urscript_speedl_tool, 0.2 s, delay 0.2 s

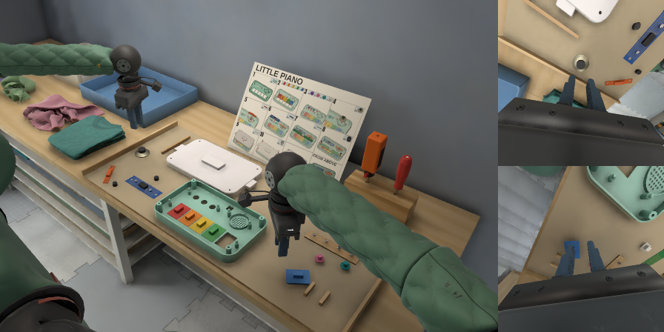R 82 709 657, 0 100 0, -15 0 99, 25. L -350 673 1144, 0 100 0, -34 0 -94, 22. Camera 802, 1 59 81, 100 -1 0

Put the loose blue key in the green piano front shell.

speedl(in_tool([-0.052, -0.037, 0.052, 0.01, -0.02, 0.23]), a=5) # right
rq_move(191) # right
speedl(in_tool([0.001, 0.001, -0.001, 0.00, 0.00, 0.00]), a=5) # left
rq_move(205) # left
